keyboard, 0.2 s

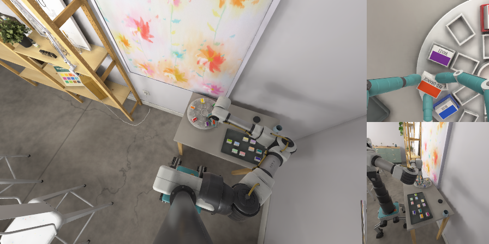R 224 1062 406, 0 100 -1, 2 1 100, 25, tips 0 -18 199, 17 10 199, -17 10 199. Base. Camera 1128, 0 93 36, 100 0 0

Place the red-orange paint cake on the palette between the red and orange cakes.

> a17 w10 e8 x15
